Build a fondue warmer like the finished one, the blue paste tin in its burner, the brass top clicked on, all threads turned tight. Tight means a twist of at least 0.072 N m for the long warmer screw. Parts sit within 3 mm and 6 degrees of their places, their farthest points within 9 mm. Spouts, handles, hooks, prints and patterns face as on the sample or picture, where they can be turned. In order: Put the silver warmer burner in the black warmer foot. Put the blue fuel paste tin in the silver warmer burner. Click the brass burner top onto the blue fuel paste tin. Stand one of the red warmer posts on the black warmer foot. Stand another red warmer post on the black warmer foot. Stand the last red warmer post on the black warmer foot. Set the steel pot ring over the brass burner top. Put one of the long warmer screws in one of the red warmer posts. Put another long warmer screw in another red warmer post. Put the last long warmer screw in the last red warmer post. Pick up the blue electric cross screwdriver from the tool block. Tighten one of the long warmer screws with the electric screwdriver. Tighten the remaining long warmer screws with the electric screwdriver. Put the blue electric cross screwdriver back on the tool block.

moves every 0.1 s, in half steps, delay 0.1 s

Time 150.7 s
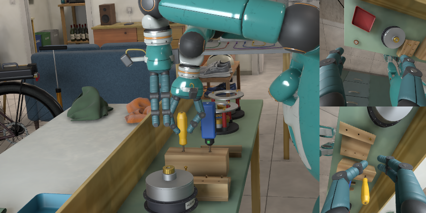C515 R510613593485599497403485480022t500480645i512518646m488519646e540549666 L497573523500600500507500600126t500575645i512426647m488426647e565531497

R500566460
R501550476
R498526489
hold
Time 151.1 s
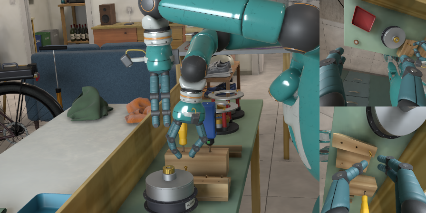C515 R510624586485599497403485480022t500480645i512518646m488519646e540556660 L497573523500600500507500600126t500575645i512426647m488426647e565531497

hold
hold
hold
R500514500499500498500
R500528500
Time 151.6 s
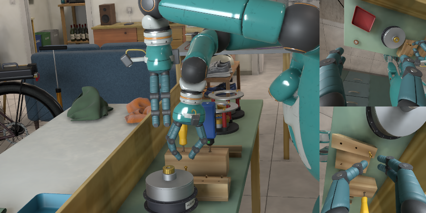C515 R510625586485599496403485480022t500480645i512518646m488519646e540557660 L497573523500600500507500600126t500575645i512426647m488426647e565531497

R500536500499500498500
R499534498
R500530500
R500524500
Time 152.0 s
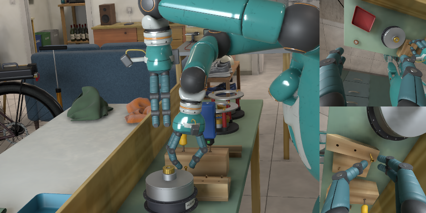C515 R510633586486599496403486480022t500480645i512518646m488519646e541561659 L497573523500600500507500600126t500575645i512426647m488426647e565531497

R500512500
hold
R500500500
Rt500503500i500497500m500496500
Rt500504500i500496500m500495500
hold
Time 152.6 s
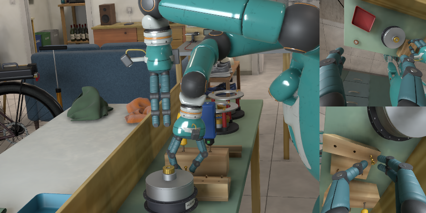C515 R510634586486599496403485480019t500481645i512517646m488517646e541562659 L497573523500600500507500600126t500575645i512426647m488426647e565531497

Rt500504500i500496500m500495500
Rt500504500i500496500m500495500
Ri500496500m500495500
Rt500504500i500496500m500495500
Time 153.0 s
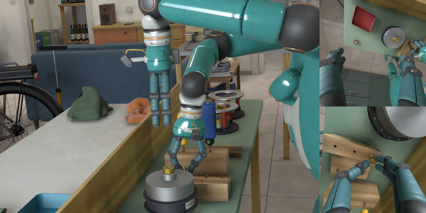C515 R510634586486599496403485480009t500486645i512513646m488512647e541562659 L497573523500600500507500600126t500575645i512426647m488426647e565531497

Rt500504500i500496500m500495500
Ri500496500m500495500
Rt500504500i500496500m500496500
Rt500504500i500496500
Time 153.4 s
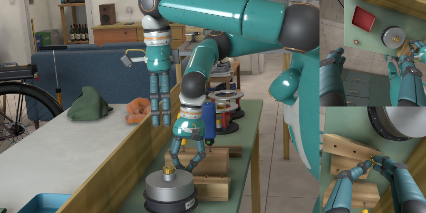C515 R510634586486599496403485480000t500490645i512509646m488506647e541562659 L497573523500600500507500600126t500575645i512426647m488426647e565531497

Ri500496500
Rt500499500i500499500
Rt500502499i500498499m500497499
hold
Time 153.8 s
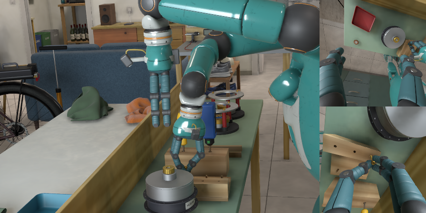C515 R510634586486599496403485480000t500491645i512507647m488504647e541562659 L497573523500600500507500600126t500575645i512426647m488426647e565531497

R500498500t500504499i500497499m500497499
R500484500t500503499
R500466500e499474503
R500452500
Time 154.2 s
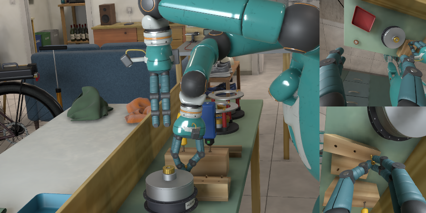C515 R510632586486599496403486480000t500492645i512506647m488503646e540560660 L497573523500600500507500600126t500575645i512426647m488426647e565531497

R501442502
R502432511m500498499
R501418523
R502410537
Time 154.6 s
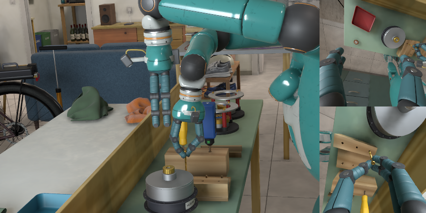C515 R510618588486599496403485480000t500492645i512506647m488503646e540551663 L497573523500600500507500600126t500575645i512426647m488426647e565531497

R505408549e502444551
R505414561500502500500e504444559
R506418570
R507428578501502497500
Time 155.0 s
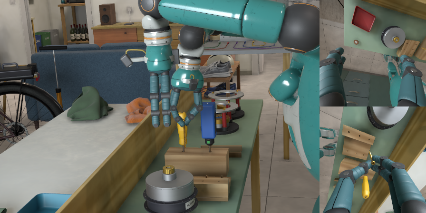C515 R511598599485599496403485481000t500492645i512506647m488502646e541540677 L497573523500600500507500600126t500575645i512426647m488426647e565531497

R510438586501502497500
R511448592500504500500
R513456599
R515466602502502499500e532480588
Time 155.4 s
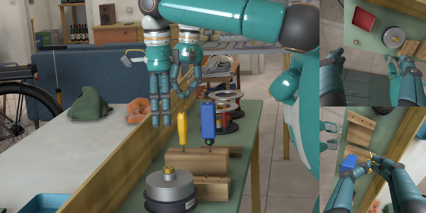C515 R513585619485599495403485483000t500492645i512506647m488502646e545535696 L497573523500600500507500600126t500575645i512426647m488426647e565531497

R516472601502502499500
R518480603502504499500
R519488604
R521492608499504498500
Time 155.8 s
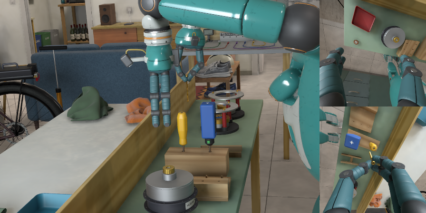C515 R516580641485599496402485485000t500492645i512506647m488502646e555533715 L497573523500600500507500600126t500575645i512426647m488426647e565531497

R522498607
R524502605502502499500e568502578
R525506603502502499500e574500572
R526508604502504499500
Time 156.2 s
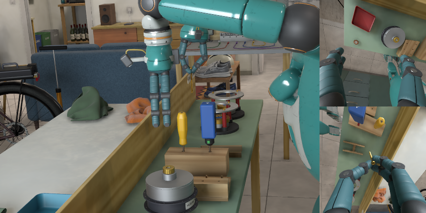C515 R521579665485599496402485487000t500492645i512506647m488502646e570534733 L497573523500600500507500600126t500575645i512426647m488426647e565531497

R527514603
R529516602500502500500
R531518601500504500500
R531520601
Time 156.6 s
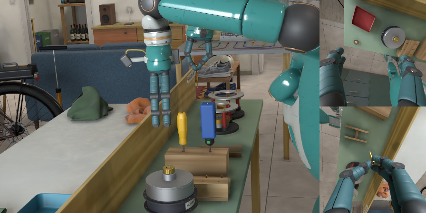C515 R527582688485599496402485489000t500492645i512506647m488502646e589536746 L497573523500600500507500600126t500575645i512426647m488426647e565531497

R533522600502502499500
R534524599502502499500
R536526598502504499500
R536528598
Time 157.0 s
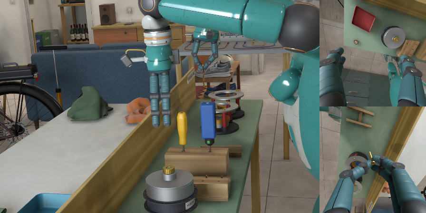C515 R534587710485599497402485491000t500492645i512506647m488502646e610535752 L497573523500600500507500600126t500575645i512426647m488426647e565531497

R536530598500502500500
R538532597500502500500
R540534593500504500500
R540534593
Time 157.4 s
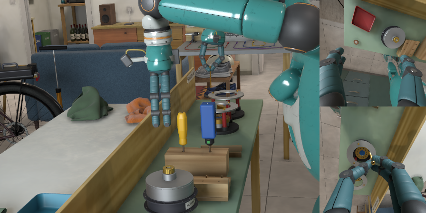C515 R542594731485599497401485493000t500492645i512506647m488502646e626532751 L497573523500600500507500600126t500575645i512426647m488426647e565531497

R542536592502502499500e547494492
R542538592502502499500
R542540592500502500500
R543538586500504500500
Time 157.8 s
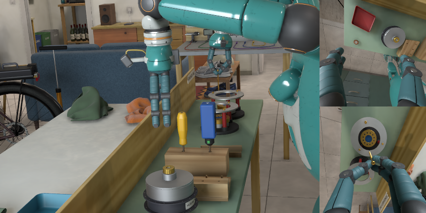C515 R551603752485599497401485495000t500492645i512506647m488502646e635530749 L497573523500600500507500600126t500575645i512426647m488426647e565531496

R539538577
R528536556
R518530531
R507516515
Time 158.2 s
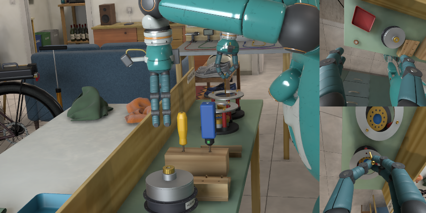C515 R558611767485599498401485497000t500492645i512506647m488502646e637530749 L497573523500600500507500600126t500575645i512426647m488426647e565531496

hold
hold
hold
hold
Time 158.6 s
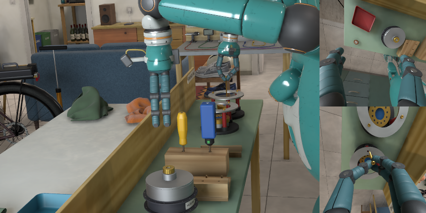C515 R559612768485599498401485497000t500492645i512506647m488502646e636530749 L497573523500600500507500600126t500575645i512426647m488426647e565531496

hold
hold
R503500498
R506502494502500499500
R507504493503500498500
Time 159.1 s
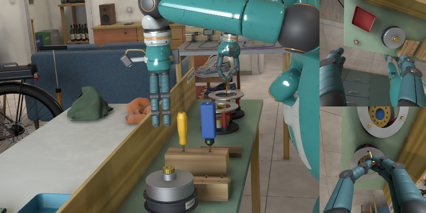C515 R560612767485599498401485497000t500492645i512506647m488502646e637530748 L497573523500600500507500600126t500575645i512426647m488426647e565531496

R506504494503500498500
R502504499
R501504502
R501506502
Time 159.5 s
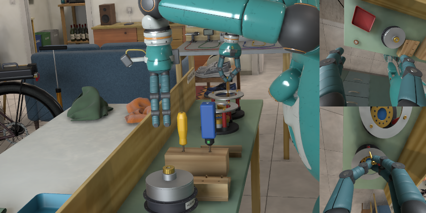C515 R560613767486599500401486496000t500492645i512506647m488502646e637529748 L497573523500600500507500600126t500575645i512426647m488426647e565531496

R499506503
R499506503
R498506501
R498504501
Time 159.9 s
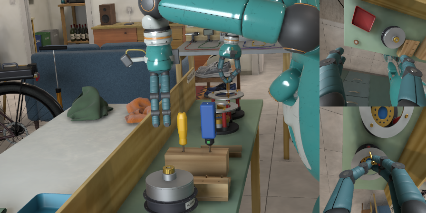C515 R560614767486599500401486496000t500492645i512506647m488502646e637530748 L497573523500600500507500600126t500575645i512426647m488426647e565531496

R500506500
R500508500
R502508499
R502510499
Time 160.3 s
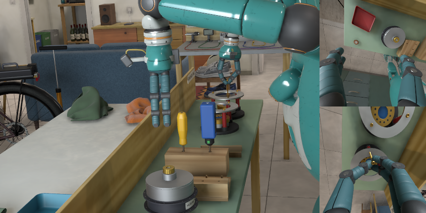C515 R560616767486599500401486496000t500492645i512506647m488502646e636530749 L497573523500600500507500600126t500575645i512426647m488426647e565531496

hold
R500504500
hold
R500500500
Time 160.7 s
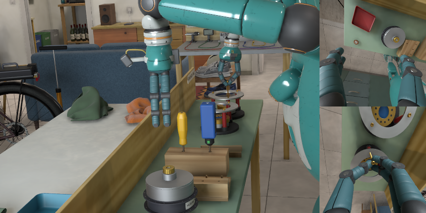C515 R560617767486599500401486496000t500492645i512506647m488502646e636530749 L497573523500600500507500600126t500575645i512426647m488426647e565531496

Ri500496498
R500506500
R500520500
R500532500
R500538500
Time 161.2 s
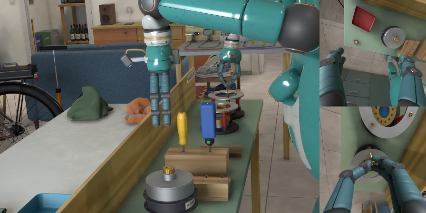C515 R560620767486599500401486497000t500492645i512506646m488502646e634531749 L497573523500600500507500600126t500575645i512426647m488426647e565531496

R500538500
R500534500
R500522500
R500510500
